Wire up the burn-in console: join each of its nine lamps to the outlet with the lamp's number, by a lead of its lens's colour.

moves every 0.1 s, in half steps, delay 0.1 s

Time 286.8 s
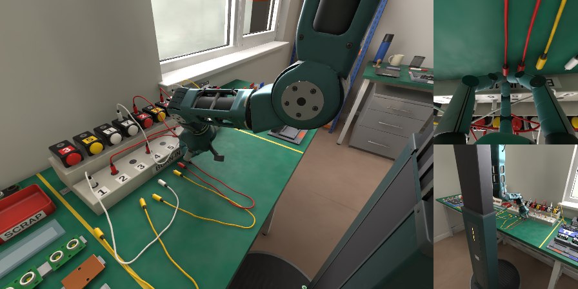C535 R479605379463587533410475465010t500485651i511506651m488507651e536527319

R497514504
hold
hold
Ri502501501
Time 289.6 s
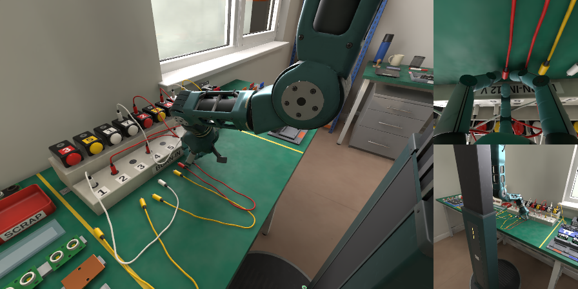C535 R481605379469591528408479466018t500482652i515509652m485509652e533527321

R488474512476500475500
R485476514478500476500
R485476514478500476500
R483476513478500476500
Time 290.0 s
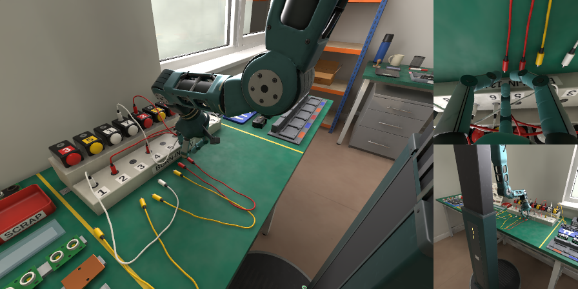C535 R480600381483597515406488468019t500482652i515509652m485509653e524526328

R488480512481500480500
hold
hold
hold
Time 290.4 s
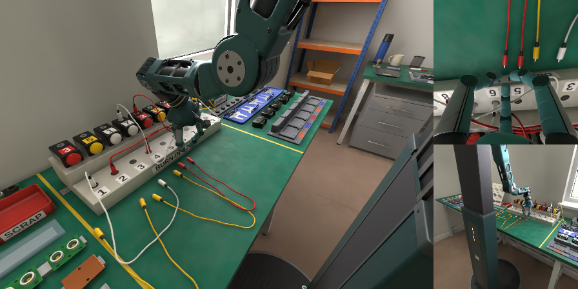C535 R477597383496600503405497469019t500482652i515509652m485509653e514522336

R500498500
R505508495505504505500
R515526486514508513500
R524542478521512520500
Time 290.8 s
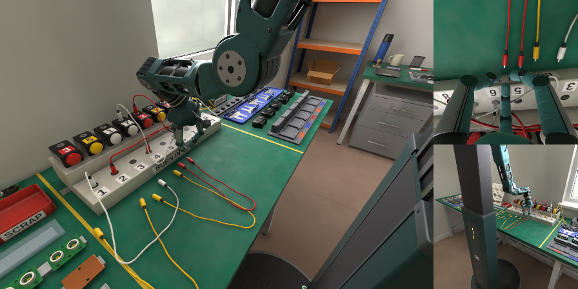C535 R478598382494600506404496471019t500482652i515509652m485509653e517523333

R527544474522514522500
R522536478517510517500
R510526488510506510500
R500518500
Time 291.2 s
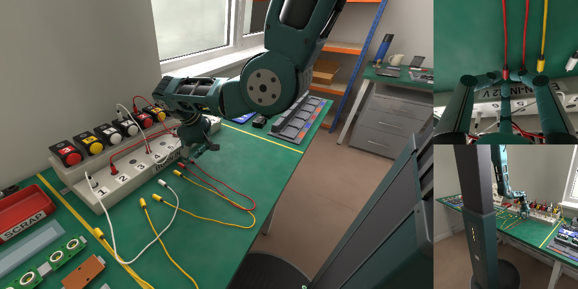C535 R483606378482596520404487477019t500482652i515509652m485509653e526526326

R495512505500500500500
R495508507
R495508505
R495506505t500505500i496498500
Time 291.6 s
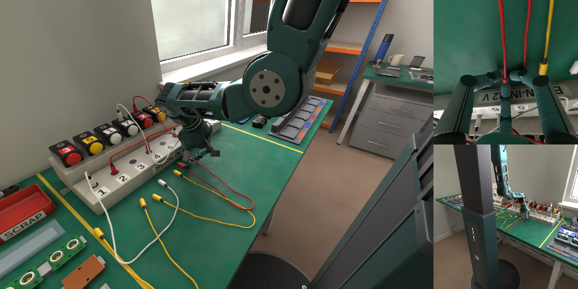C535 R482608379481596521404486477019t500482652i515509652m484509652e525526327

R495502505500500500500
R497502506502500502500t500505500i496498500
R497502504505500505500t500502499i498499499m503498499
R498500502505500505500t500504498i495497497m506497498
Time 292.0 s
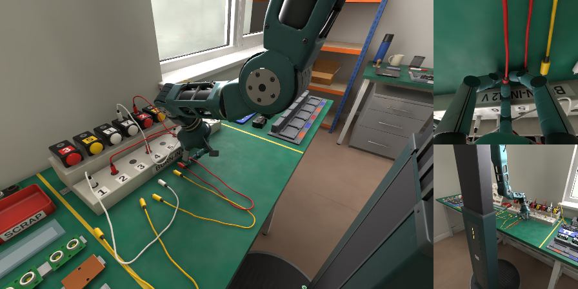C535 R481608380481596522404486477015t500486653i513508653m484509653e525526327

R498498502
R500496500496500497500
R502492500488500488500
R500490498479500482500
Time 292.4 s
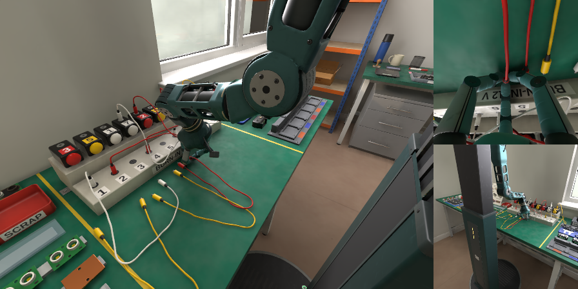C535 R481607380480595522404485477012t500487652i512507652m486508652e524526328

R500490500477500480500
R502492498477500480500
R502492498477500480500
R500492498481500482500
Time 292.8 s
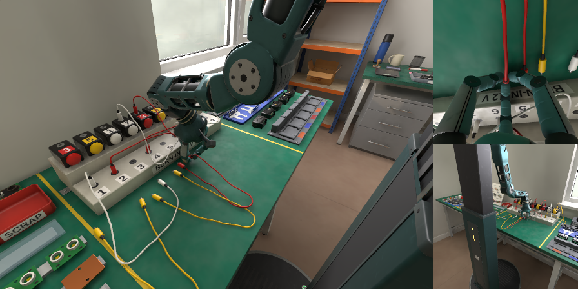C535 R482606379494600507402496479011t500487652i512507652m487508652e515523335

hold
hold
hold
hold
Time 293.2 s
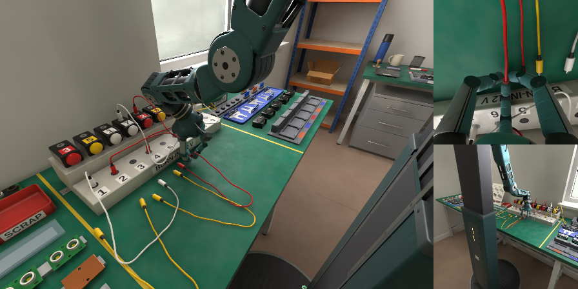C535 R482605379500600500402500479011t500487652i512507652m487508652e512521338

hold
R499474496500486498500
R496448491498472498500
R490434486498464498500
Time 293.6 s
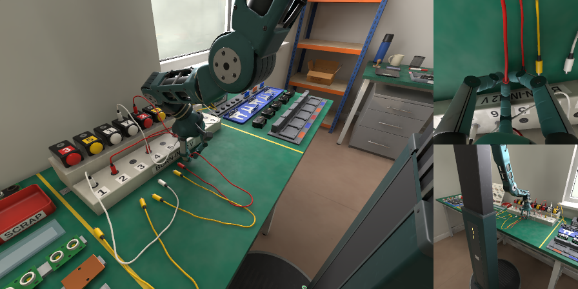C535 R482603379500600500403500476011t500487652i512507652m487508652e513522337

R489436482498464498500
R484440479501464496500i495497498m504498498
R478446476501466496500t500504499m505497498
R472452473498466498500
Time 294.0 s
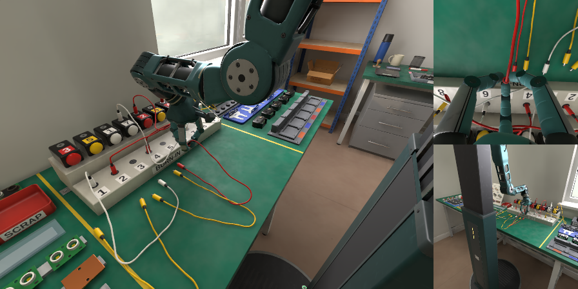C535 R479589375503600500414503449011t500487652i512507652m487507652e518524330

R469456470498466498500t500504498
R463460467498464498500m504498498
R460464464498464498500
R449468458498466498500
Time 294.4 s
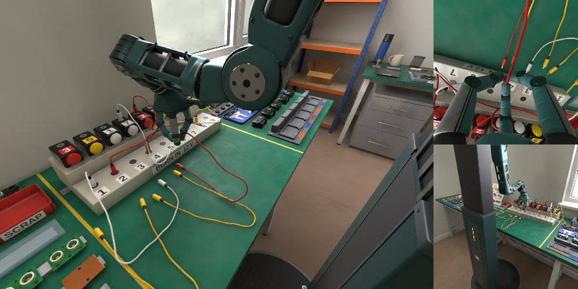C535 R472580368504600500429503430010t500487652i512507652m488507652e517524327

R438470452496466497500
R428476450496466497500
R429484453496468497500
R453490467498478498500
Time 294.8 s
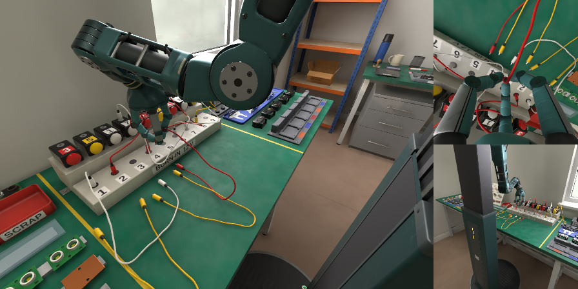C535 R459574359506600500448503415010t500487652i512507652m488507652e509522325

hold
hold
hold
hold
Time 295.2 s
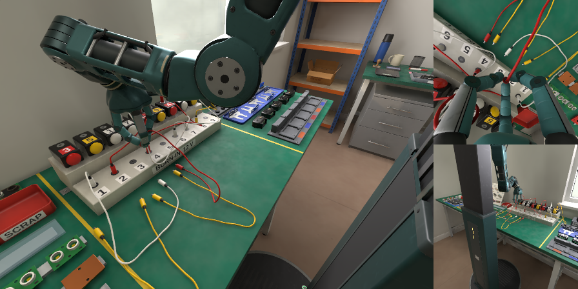C535 R456574356507600500454504411010t500487652i512507652m488507652e507522325

hold
hold
hold
R500500500 B509500500
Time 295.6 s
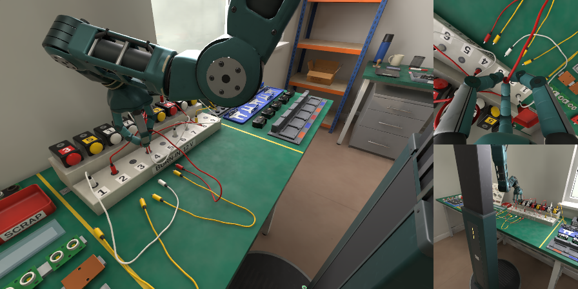C535 R456574356507600500454503411010t500487652i512507652m488507652e507522325

B524500500
B539500500
B544500500
B539500501
